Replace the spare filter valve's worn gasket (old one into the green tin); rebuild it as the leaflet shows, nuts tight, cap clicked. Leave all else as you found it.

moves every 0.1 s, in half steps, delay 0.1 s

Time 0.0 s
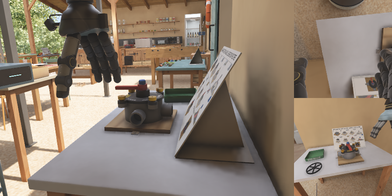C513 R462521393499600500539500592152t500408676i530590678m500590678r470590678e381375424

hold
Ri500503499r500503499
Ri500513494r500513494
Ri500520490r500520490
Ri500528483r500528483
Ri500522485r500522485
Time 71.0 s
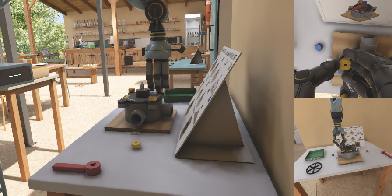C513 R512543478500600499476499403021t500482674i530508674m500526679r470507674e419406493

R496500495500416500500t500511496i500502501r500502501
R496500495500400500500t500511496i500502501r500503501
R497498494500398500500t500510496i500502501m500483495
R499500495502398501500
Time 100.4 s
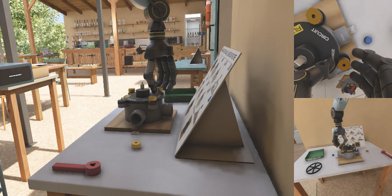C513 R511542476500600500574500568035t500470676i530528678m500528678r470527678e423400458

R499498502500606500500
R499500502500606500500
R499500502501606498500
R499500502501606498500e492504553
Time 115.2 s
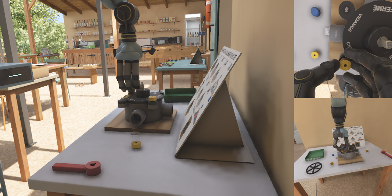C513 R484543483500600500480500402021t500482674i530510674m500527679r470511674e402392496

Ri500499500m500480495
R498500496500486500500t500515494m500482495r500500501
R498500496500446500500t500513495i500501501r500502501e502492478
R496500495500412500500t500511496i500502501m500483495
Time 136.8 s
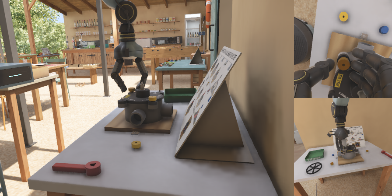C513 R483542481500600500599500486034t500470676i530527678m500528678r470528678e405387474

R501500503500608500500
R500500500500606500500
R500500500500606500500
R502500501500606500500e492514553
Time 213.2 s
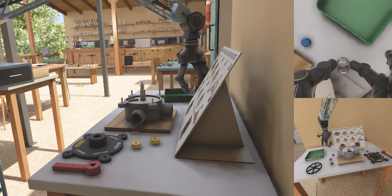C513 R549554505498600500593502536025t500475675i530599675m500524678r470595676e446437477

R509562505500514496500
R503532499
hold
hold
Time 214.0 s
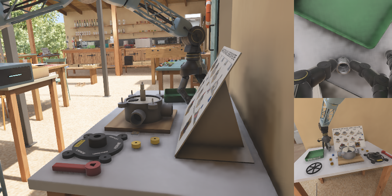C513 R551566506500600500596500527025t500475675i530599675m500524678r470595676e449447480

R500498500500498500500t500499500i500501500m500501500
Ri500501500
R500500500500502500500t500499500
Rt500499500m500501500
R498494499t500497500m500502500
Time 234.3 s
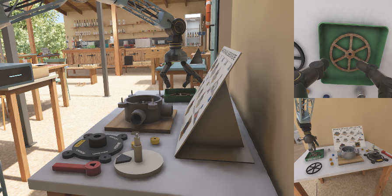C513 R538554545500600500599500489059t500458676i530625657m500540678r470625657e438441503

Rt500498501m500502501
Rt500487504m500513503
Rt500469505m500531504
Rt500458501m500542500
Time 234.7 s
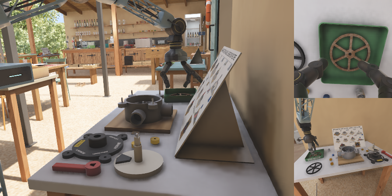C513 R538554545500600500599500489073t500451678i530625657m500547680r470625657e438442503

Rt500463497m500537497
hold
Rt500487495
Rt500494498
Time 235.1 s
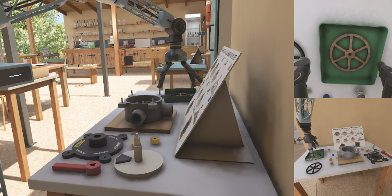C513 R538554545500600500599500489152t500412678i530625657m500589679r470625657e438442503

Rm500501499
R493500500500492500500t500502499m500497499
R477500500500480500500t500507500m500494500
R463500499500470500500t500510500m500491500
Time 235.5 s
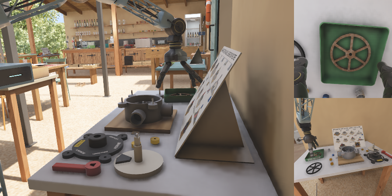C513 R537554545500600500600500492152t500409677i530625657m500588678r470625657e438442503

R458498501500466500500t500510499m500490500
R458500501500464500500t500509499m500490499
R458500501500464500500t500508499m500490499
R458500501500464500500t500507500m500490500
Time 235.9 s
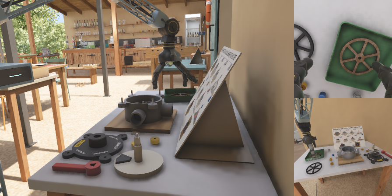C513 R529554546500600500599500517130t500421676i530625657m500575678r470625657e435434502

R459500499499464502500t500507500m500490500
R459500499499464502500t500507500m500489500
R459500499499466502500t500507500m500488500
R458500501500466500500t500508500m500488500
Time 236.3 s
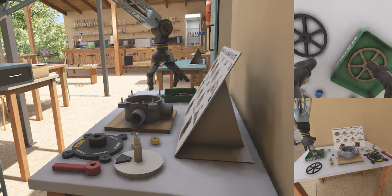C513 R520554546500600500591500541110t500429676i530625657m500562678r470625657e432427500

R458500501500466500500t500508499m500489500
R459500499500466500500t500508499m500489498
R459500499500464500500t500509500m500489493
R459502499499464502500t500509500m500488488
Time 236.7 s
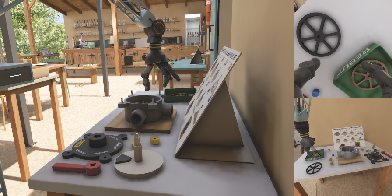C513 R512554546501600500578499562087t500438676i530625657m500548677r470625657e429421498

R458500501499464502500t500510500m500489485
R458502501500466500500t500510500m500490489
R458504501500466500500t500509497m500496494
R459504499500466500500t500510491m500496498
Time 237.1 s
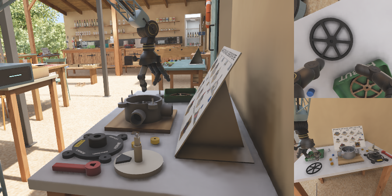C513 R503555546501600500560499580062t500448676i530625657m500533661r470625657e427416495

R459506499499464502500t500511486
R461508500499464502500t500511485
R462512501500464500500t500510490
R465520500500466500500t500503501i500499500m500497499
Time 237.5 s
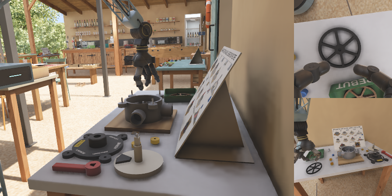C513 R494557546500600500535500594043t500464659i530625657m500531660r470625657e425412492

R470528499500466500500t500495505m500499500
R479526499499472502500t500497499i500500499
R491516499500484500500t500502496
Rt500505496
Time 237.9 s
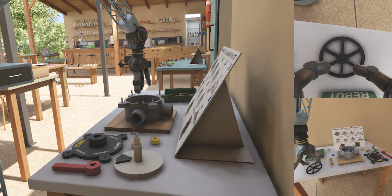C513 R490561546500600500517500598044t500463661i530619662m500530660r470625657e426413491

R500498500500500500500
Rt500501500i500504496m500496499r500499501
Rt500502500i500503497m500501500r500500499
R501500498i500503497m500501500
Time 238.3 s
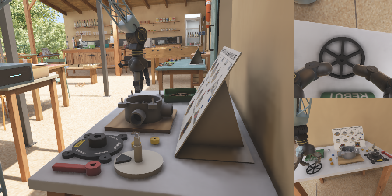C513 R490561547500600500517500599039t500466658i530619662m500528660r470624658e426413491

R505512496i500503497
R506526494500502500500i500503497r500503497
R506534494r500503497
R501532498i500505496r500503497
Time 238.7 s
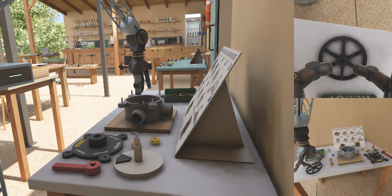C513 R491565546500600500517500598039t500468658i530616665m500530660r470620661e427414491

R500524500i500506495
R500518500r500503497
Ri500505496r500506494
Ri500505496
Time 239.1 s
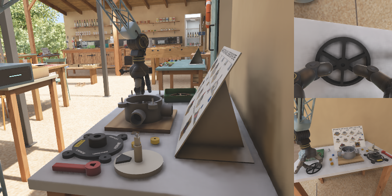C513 R491569546500600500517500598039t500468658i530619662m500530660r470618663e429418492

Ri500505496r500507494
Ri500503497
R500500500r500503497
Rr500503497
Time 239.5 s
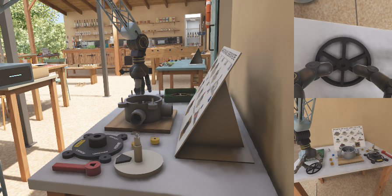C513 R491570546500600500517500598039t500468658i530623658m500530660r470622659e429418492

R500502500r500503497
R500504500r500503497
R498508499r500505496
R498510499r500503497
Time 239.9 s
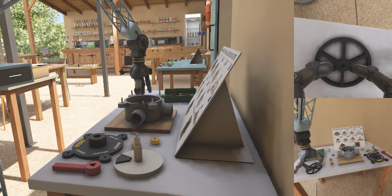C513 R491570546500600500518500598039t500468658i530624657m500530660r470620661e429418493

R498512499r500505496
R500510500
hold
R500500500r500501499
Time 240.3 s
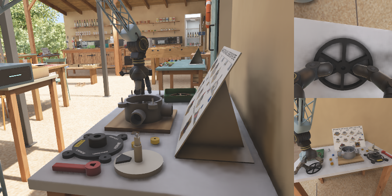C513 R491572546500600500517500598039t500468658i530624657m500530660r470624658e430419493

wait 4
Rt500500499
Rt500503499m500497500
Rt500507500m500494500
Rt500510500m500491500
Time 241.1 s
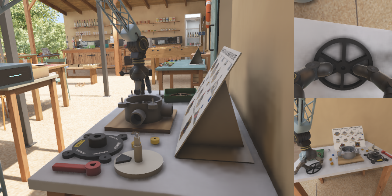C513 R491572546500600500518500598038t500468658i530624657m500530660r470625657e430419493

R500500500t500511500m500489500
Rt500499499m500499499
Rt500500498i500496504m500496497r500496503
Rt500501497i500493506m500494496r500493506
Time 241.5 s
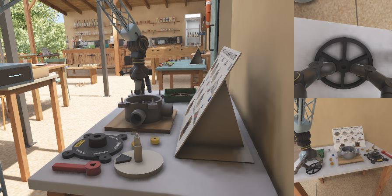C513 R491571546500600500517500598029t500473659i530624657m500525661r470625657e430419493

Ri500493506m500495498r500493506
Rt500501499i500492506m500498499r500492506
Ri500493505r500492506
Rt500502500m500497500
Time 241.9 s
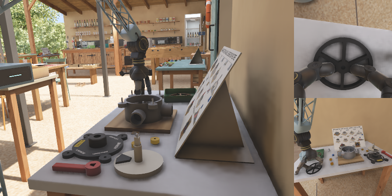C513 R491572546500600500517500598030t500471657i530617663m500525660r470617663e430419493

Ri500494504m500496499r500494504
Ri500494504
Rt500503499i500493505m500495498r500494504
Rt500504499i500492505m500494498r500493505
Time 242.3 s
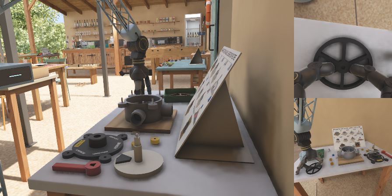C513 R491572546500600501518499598030t500471658i530613666m500524660r470613667e430419492

Ri500492505m500493497r500492505
R499484497497506501500i500492505r500492505
R499458495497514501500t500505498i500492505r500492505
R501424475497532501500t500504498i500492505m500494498r500493504
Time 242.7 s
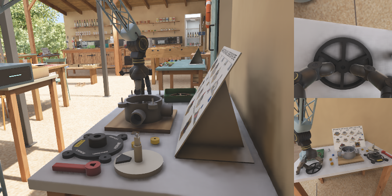C513 R491571546500600501519499598029t500471658i530608669m500524660r470608670e430418492

R504400446497550501500r500495502
R506406408500564500500r500498501
R505428385500568500500i500499500m500493497r500497501
R506452369499568502500t500505498i500499500r500496502
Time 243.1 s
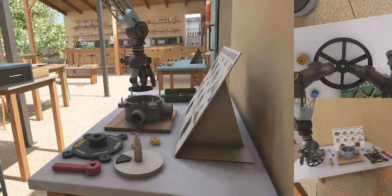C513 R492554536501600500548499588029t500472658i530601674m500524661r470600674e421406487

R508462365499568502500i500498500
R509468363501568503500i500496501r500497501
R507468362500568500500i500496502r500498501
R507468362500568500500
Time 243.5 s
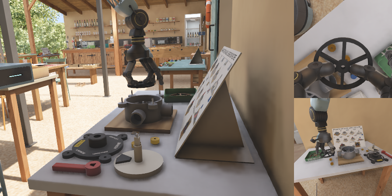C513 R493545509501600500583499555029t500472658i530598675m500524661r470596676e415396477

R506468364500568500500
R508470361499568502500
R507478362499566502500
R507502386500558500500
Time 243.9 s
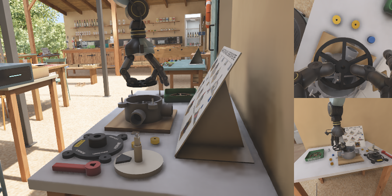C513 R494539482501600500599499510029t500472658i530595676m500524661r470595676e410390468

R505532417500546500500
R501536454500528500500
R501520482
R500500496498502499500
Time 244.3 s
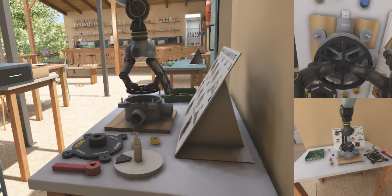C513 R495543464500600501597500477029t500472658i530595676m500524661r470595676e412391463

R500498500t500503499i500501499m500495498r500501499
Ri500506497m500496498r500505497
Ri500510495r500509495
R499502502499500502500i500510495r500510495
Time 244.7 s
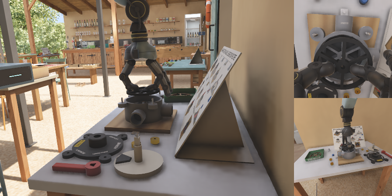C513 R495543463501600500597499476029t500472658i530597675m500524661r470597675e412391464

R499508502498500503500i500508495r500509495
R499520502
R500526500i500504498r500504498
R500526500
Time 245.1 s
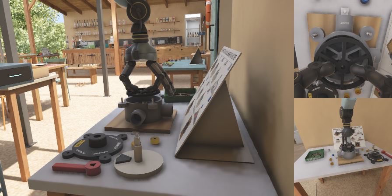C513 R495545463499600499597500476029t500472658i530607670m500524660r470607670e414392464

R500516500
hold
Ri500501499r500500499
R500500500
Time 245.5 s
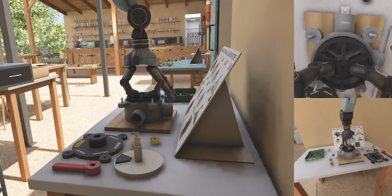C513 R495548463499600499597500476029t500472658i530610669m500524660r470610668e416394465

hold
hold
R498500499
R497502501
R497506501e502504508
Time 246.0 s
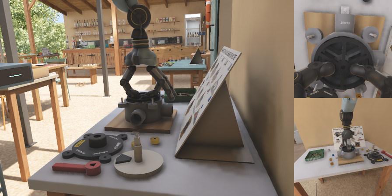C513 R495549463499600499597500476029t500472658i530611668m500524660r470610668e416394465

R499510502
R500512500
R500512500
R498512499
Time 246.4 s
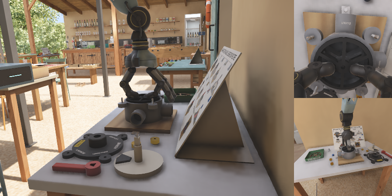C513 R494550464499600499597500476029t500472658i530611668m500524660r470610668e417395466

R500512500
R500512500
R500500500
Ri500498501m500495498r500500501
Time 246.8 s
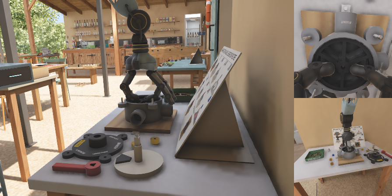C513 R494553463499600499597500476029t500472658i530611668m500524660r470610668e418396466

hold
Ri500498501r500498502
hold
hold
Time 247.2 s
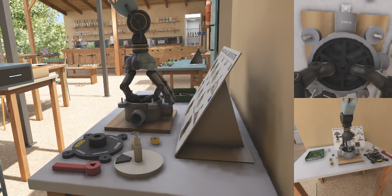C513 R494552463499600499597500476029t500472658i530609669m500524660r470609669e418396466

R500498500i500499501r500498501
R500492500i500497502m500494498r500497501
R500488500t500504498i500495503r500496502
R500490500t500503499i500497502m500495499
Ri500501499r500501500
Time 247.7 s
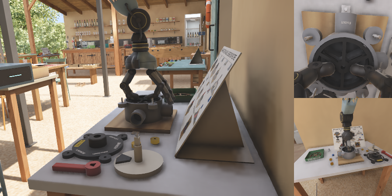C513 R494551463499600499597500476029t500472658i530606671m500524660r470606671e417395466

Ri500503498m500496498r500503498
Ri500504497r500504498
hold
hold
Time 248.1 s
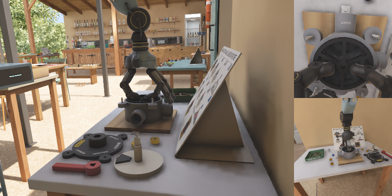C513 R494551463499600499597500476029t500472659i530607670m500524661r470607670e417395466

R499502497497500501500i500502499r500501499
R499504497495500501500
R500508500
R500510500
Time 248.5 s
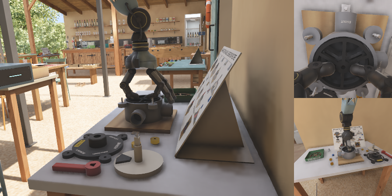C513 R494551463499600497597500476029t500472659i530610668m500524661r470609669e417396467

R499510497
R500510500
R500510500
R500508500
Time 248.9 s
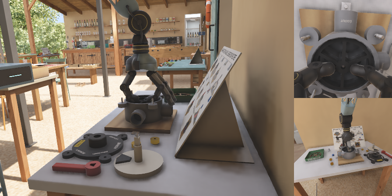C513 R494553463499600497597501476029t500472659i530610668m500524661r470610668e419397468

hold
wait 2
Rt500501499m500498499
R500500500500498500500t500499500m500499500
Rm500501500
